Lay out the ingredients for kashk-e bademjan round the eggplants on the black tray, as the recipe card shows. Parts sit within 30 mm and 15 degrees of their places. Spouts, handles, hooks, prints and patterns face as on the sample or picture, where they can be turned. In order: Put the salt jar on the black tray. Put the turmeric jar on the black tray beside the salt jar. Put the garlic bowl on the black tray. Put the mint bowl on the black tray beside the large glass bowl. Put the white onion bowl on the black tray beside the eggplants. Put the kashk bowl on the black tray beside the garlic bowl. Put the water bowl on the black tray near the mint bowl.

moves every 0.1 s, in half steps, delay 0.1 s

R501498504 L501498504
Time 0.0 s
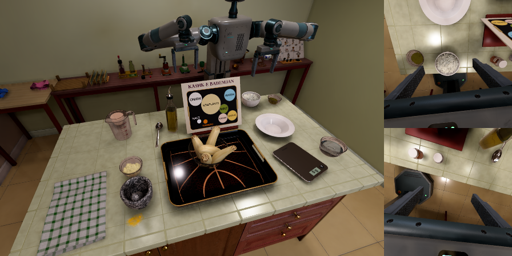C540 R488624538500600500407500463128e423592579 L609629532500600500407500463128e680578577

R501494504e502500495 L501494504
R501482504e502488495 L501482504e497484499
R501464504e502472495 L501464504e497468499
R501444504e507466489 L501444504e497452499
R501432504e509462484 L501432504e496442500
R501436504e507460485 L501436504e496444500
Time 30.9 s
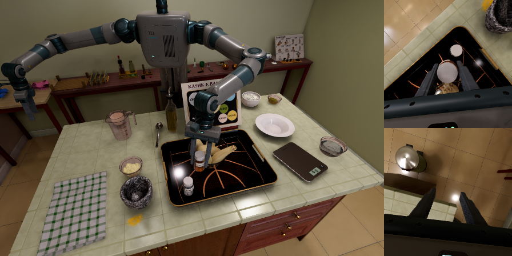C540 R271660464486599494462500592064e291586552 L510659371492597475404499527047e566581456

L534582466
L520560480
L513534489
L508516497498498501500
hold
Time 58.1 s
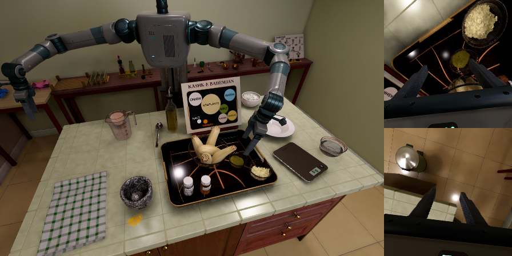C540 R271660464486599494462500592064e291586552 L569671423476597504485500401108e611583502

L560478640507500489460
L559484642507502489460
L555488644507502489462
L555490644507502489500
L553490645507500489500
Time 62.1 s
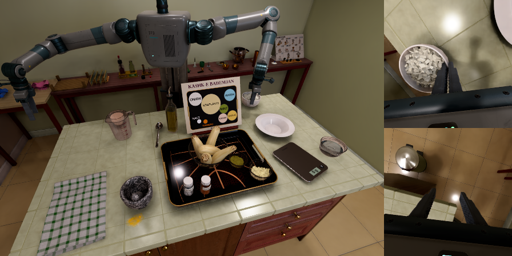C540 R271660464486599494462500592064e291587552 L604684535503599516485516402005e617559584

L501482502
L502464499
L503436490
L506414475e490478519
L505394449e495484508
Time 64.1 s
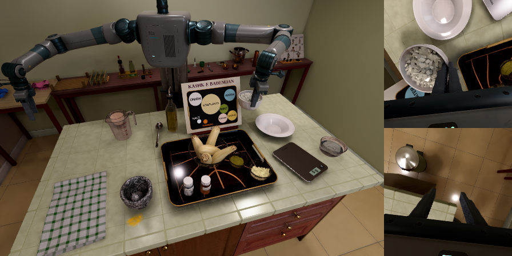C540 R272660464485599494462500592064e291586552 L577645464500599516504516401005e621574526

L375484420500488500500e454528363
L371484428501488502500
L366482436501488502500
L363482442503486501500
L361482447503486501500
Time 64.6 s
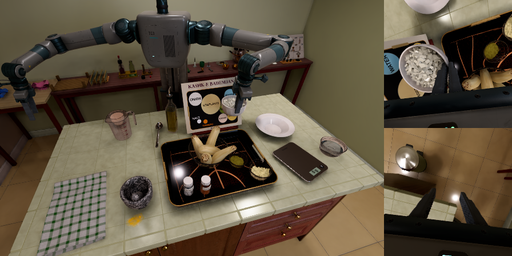C540 R271660464486599494462500592064e291586552 L552642448498599516513516402005e611579500

L360484449503486501500
L361488451502486499500
L359492452502486499500
L361496451501486502500
L361502451501488502500e395512400
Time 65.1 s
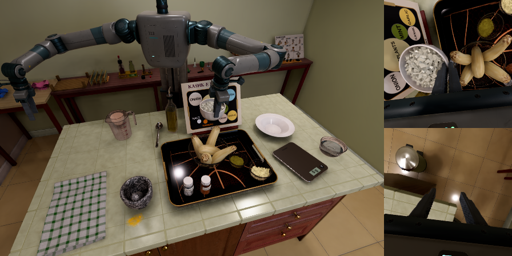C540 R271660464486599494462500592064e291586552 L523641437497599516523516404005e593583477

L364510448501488502500e392514408
L367520445503488501500e385516412
L373532438503486501500e384520421
L382544433501486502500
L396560425501488502500
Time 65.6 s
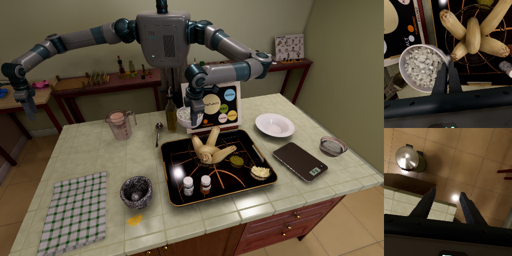C540 R271660464486599494462500592064e291586552 L496646424495599516532517407005e571587460

L412574422501490502500
L433582422
L454584427501496502500
L474572441
L489554457
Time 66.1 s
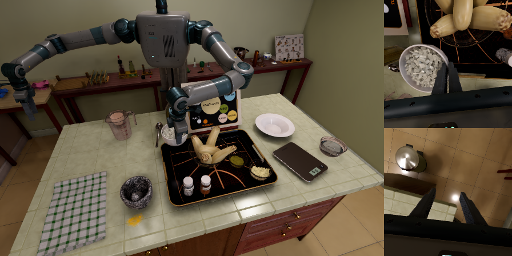C540 R271660463486599494462500592064e291586553 L482663409495599516536517408005e553594452

L498530477
hold
L504500499
hold
hold
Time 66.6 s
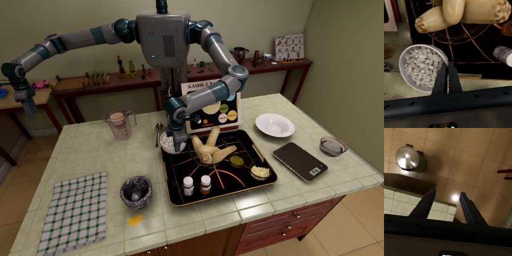C540 R271660464486599494462500592064e291586553 L482667405494599515536516408005e550596452

hold
hold
hold
L503494503504500500500
hold
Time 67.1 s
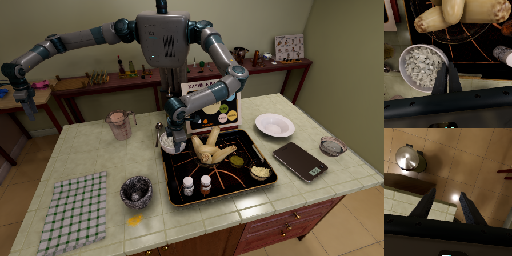C540 R271660464486599494462500592064e291586553 L482667405494599515536516408005e550596451

L501504504
L502518506
L504540505503500503500
L508556504
L510560503
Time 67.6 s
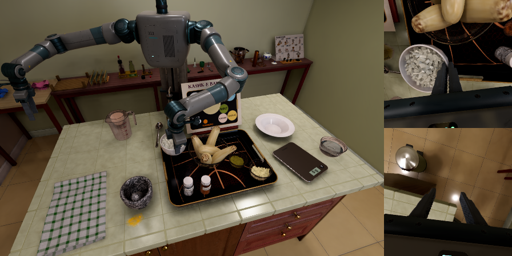C540 R271660464486599494462500592064e291586553 L482673405494598516536518408005e549599452

L510554503
L508542504
L508534504500500500515
L506522504
L504512505500500500500
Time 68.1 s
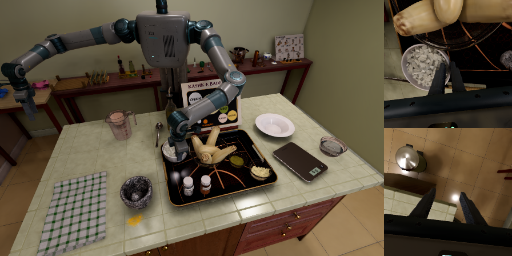C540 R271660464486599494462500592064e291586553 L483682405494598516536517408020e548604453

L503506503
hold
hold
hold
hold
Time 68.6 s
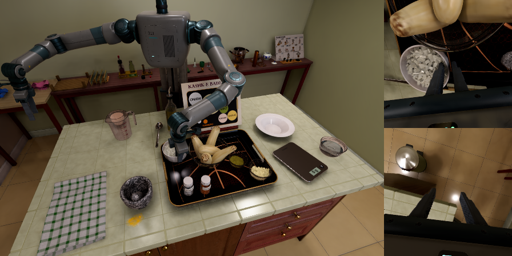C540 R271660464486599494462500592064e291586552 L483683405494598517536518408020e548604453

hold
hold
L503498503
hold
hold
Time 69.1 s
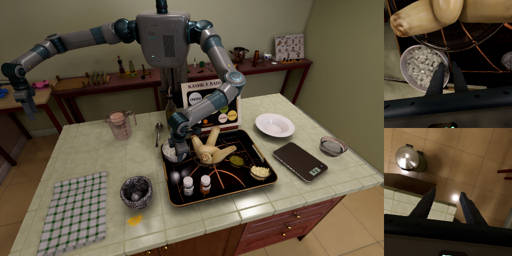C540 R271660464486599494462500592064e291586552 L483683406494598517536518408020e548604453

hold
hold
hold
hold
L503498501
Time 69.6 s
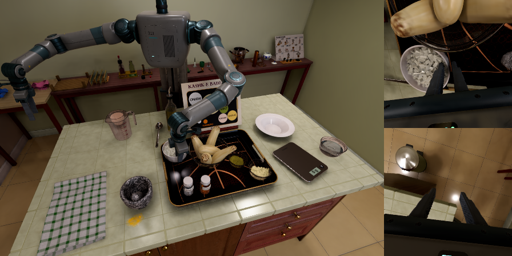C540 R271660464486599494462500592064e291586552 L483683406494598517536518408020e548604453

L504492500
L504478499
L505458496
L505434492
L507412491497500499500
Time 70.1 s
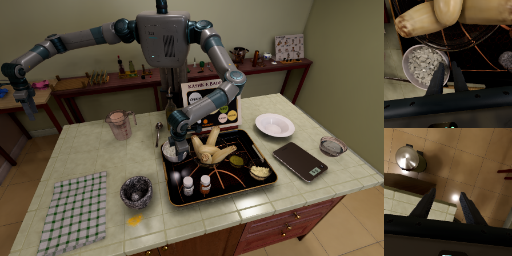C540 R271660464486599494462500592064e291586552 L484678405494598516536518408020e549602453

L506392493493500498500
L503380497490500497500
L503372501488500496500
L501376504490500495500
L503386503490500497500
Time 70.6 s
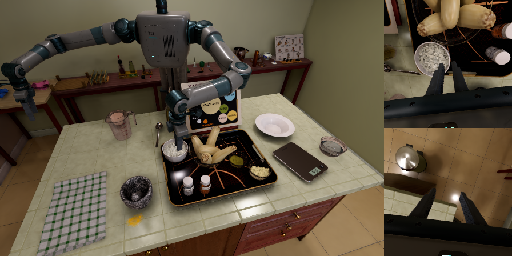C540 R271660464486599494462500592064e291586553 L484655403496599510537511408020e553590451

L503406501493500498500
L503428501
L503452501499500498500
L503474503
hold
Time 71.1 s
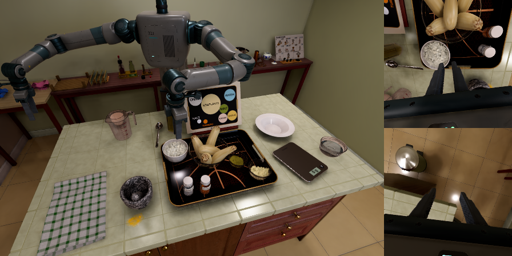C540 R271660464486599494462500592064e291586552 L484641403497600507537508407020e554582450

hold
hold
hold
B495503504
B486509513
B475515523
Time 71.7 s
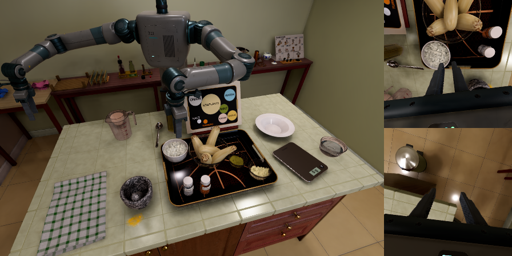C540 R272661463486599494461500592064e293586552 L486641404498600508537508408020e557582454

B465521531
B457526539
B450529545
B446531549
B444532550
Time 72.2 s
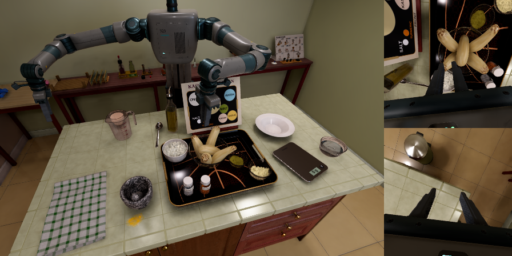C540 R305660460487599492448500586064e314586551 L525641431496600507550508414020e590582493

B444532550
L498498501 B447530548
B452528545
B459524539
B467520531
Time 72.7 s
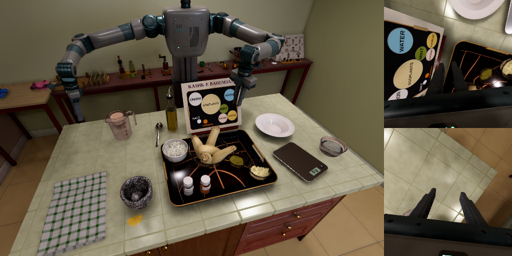C540 R345660462488599490434500575064e338586552 L566640472495600506564508424020e619582542

B477514521
B488508511
hold
hold
hold
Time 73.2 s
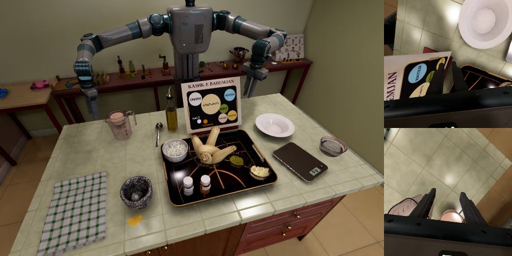C540 R358660463488599489430500572064e344587552 L578641485495600506568508427020e624582554

hold
hold
hold
hold
hold
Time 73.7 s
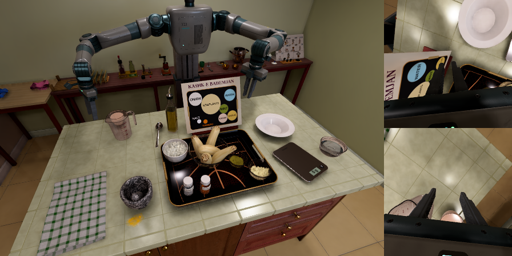C540 R357660463489599489430500572064e343586553 L578640486495600506568508427020e625582554

hold
hold
hold
hold
hold
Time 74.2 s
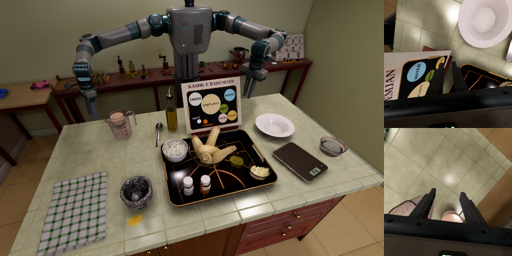C540 R357660463489599489430500572064e343586553 L577641485495600506568508427020e625582554

R502498518500498500500
R500500534502496499500
R500502564503488497500
R503504589506478493540
R514508612509468490540
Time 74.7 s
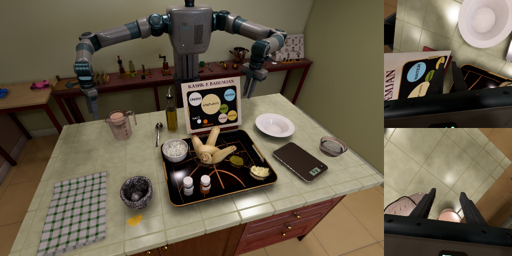C540 R357661469490599490428500569064e340581559 L577641485495600506568508427020e625582554

R524512623511464490540
R542516615514464491523
R557520596514466491500
R575522566512468491500
R581524541511472494500
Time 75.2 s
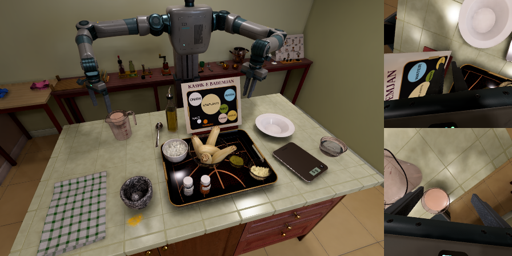C540 R364664490497600496413500550127e335571569 L577641485495600506568508427020e625582554

R573520520507480495500
R558514508
R536506504
hold
hold
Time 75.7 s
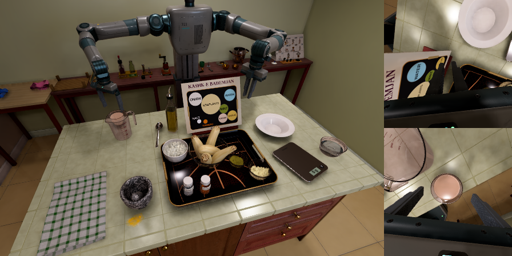C540 R376668493500600500408500540127e337575566 L577641485495600506568508427020e625582554

hold
hold
R501516502
R500534500
R501558502
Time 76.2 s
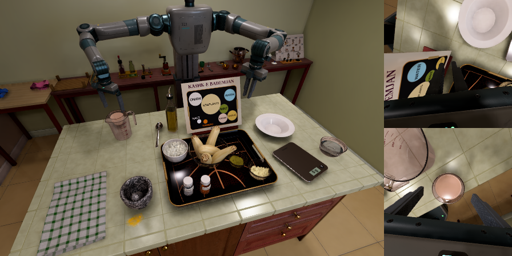C540 R376670493500600500408500540127e337576565 L577641485495600506568508427020e625582554

R501570502
R501568502
R501556502500500500500
R501534504
R501516504
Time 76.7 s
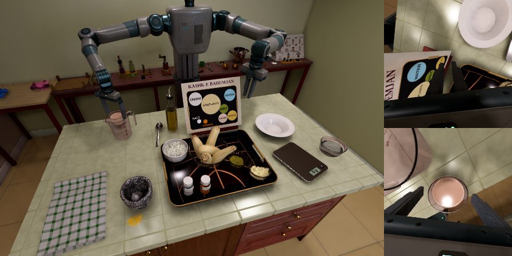C540 R376683493501600500408500540127e338582563 L577641485495600506568508427020e625582554

hold
R501500502500500500460
R501498502500500500460
R501498502500500500460
R501498502500500500490
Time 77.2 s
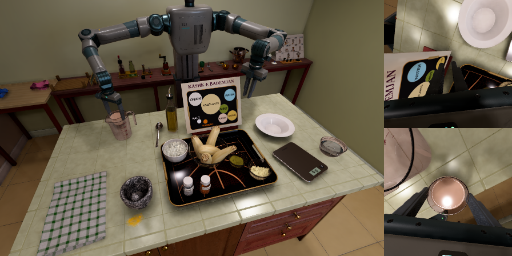C540 R376683493500600500408500540102e338582562 L577641485495600506568508427020e625582554

R501498502500500500490
R501498502500500500490
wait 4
R501484504
R501468504
R496442508498502501500
R487420511498508501500
R474398510498518501500
R456384503500532500500
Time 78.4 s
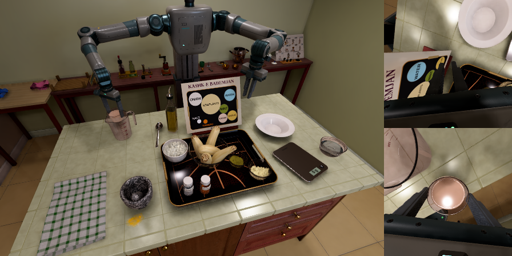C540 R374675494500600500409500542102e337576566 L577641485495600506568508427020e625582554

R446380486500540500500
R442380470500546500500
R443382455500546500500
R445384448500546500500
R448392447499544503500
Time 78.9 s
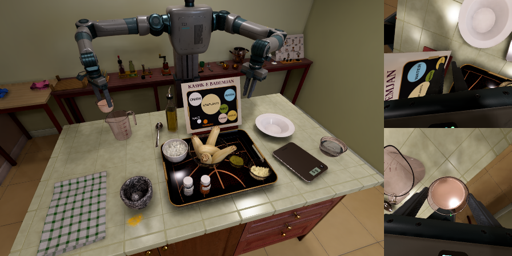C540 R363652489500600500425500566102e336570568 L577641485495600506568508427020e625582554

R455402448499540503500
R466418455499532503500
R475432462498522501500
R481448473498514501500
R486460480
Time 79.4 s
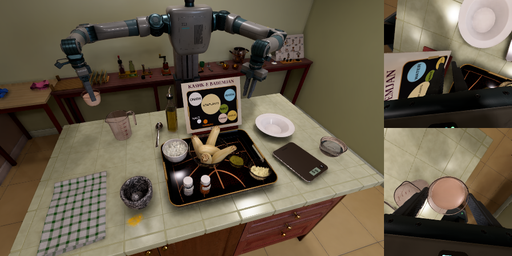C540 R355635478500600500443500582102e338575562 L577641485495600506568508427020e625582554

R491472488500504500500
hold
hold
hold
hold
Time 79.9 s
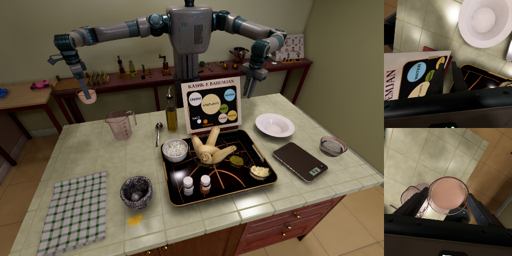C540 R354631476500600500445500583102e339577560 L577641485495600506568508427020e625582554

B502501503
B506502511
B513505522
B520508533
B526511544
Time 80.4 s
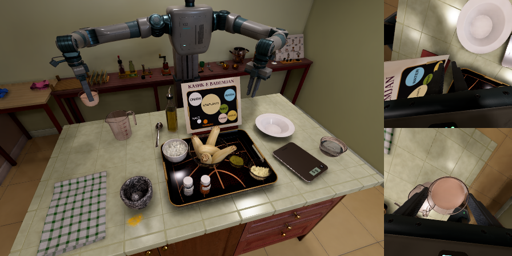C540 R366631465500600500440500580102e347577546 L588640487495600505572507431020e632582558

B532514554
B537517563
B540518569
B542519574
B544521578
